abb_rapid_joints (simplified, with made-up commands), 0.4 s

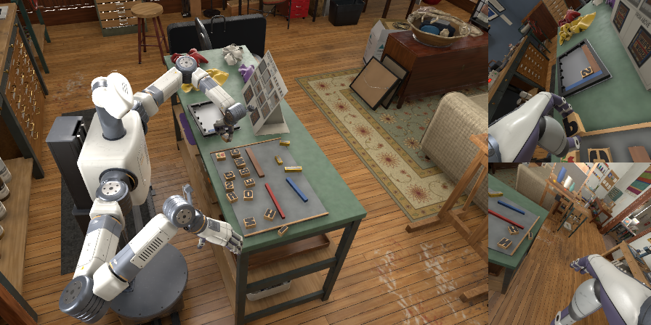R joints 89 95 -59 129 -92 83 -144, 403 -381 270, 0 0 -100, 100 0 0, 96, tips 15 -12 123, 21 106 124, 4 106 125, -13 107 122, -28 104 102. L joints 106 54 -116 107 -88 107 -6, 454 348 86, 4 -7 -100, 55 -83 8, 37, tips 15 -21 124, 24 -73 126, 7 -73 125, -10 -42 56, -22 -42 51. Torso joints 661. Base. Camera 403 -1016 1249, 7 71 -70, 100 -7 3
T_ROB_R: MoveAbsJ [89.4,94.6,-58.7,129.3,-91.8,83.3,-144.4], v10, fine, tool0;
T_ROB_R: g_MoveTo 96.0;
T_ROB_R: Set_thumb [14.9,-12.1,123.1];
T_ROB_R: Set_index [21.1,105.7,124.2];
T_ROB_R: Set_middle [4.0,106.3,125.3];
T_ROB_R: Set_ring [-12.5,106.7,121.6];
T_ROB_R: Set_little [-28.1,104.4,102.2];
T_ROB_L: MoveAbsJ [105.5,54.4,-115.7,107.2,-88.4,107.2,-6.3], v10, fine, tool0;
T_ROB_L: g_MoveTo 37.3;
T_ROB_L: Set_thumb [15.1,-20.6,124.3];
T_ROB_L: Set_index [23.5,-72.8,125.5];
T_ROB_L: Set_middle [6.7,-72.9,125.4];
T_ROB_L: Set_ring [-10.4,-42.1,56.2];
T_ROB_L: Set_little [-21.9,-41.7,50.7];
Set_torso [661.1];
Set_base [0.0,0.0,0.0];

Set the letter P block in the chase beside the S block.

T_ROB_R: MoveAbsJ [89.4,94.6,-58.7,129.3,-91.7,83.5,-144.4], v10, fine, tool0;
T_ROB_L: MoveAbsJ [105.3,64.2,-115.7,93.0,-81.4,109.0,4.5], v300, fine, tool0;
T_ROB_L: g_MoveTo 22.5;
T_ROB_L: Set_thumb [16.2,-37.4,121.1];
T_ROB_L: Set_index [22.6,-64.2,124.0];
T_ROB_L: Set_middle [6.4,-64.2,123.1];
T_ROB_L: Set_ring [-10.2,-41.9,56.3];
T_ROB_L: Set_little [-21.3,-41.3,50.8];
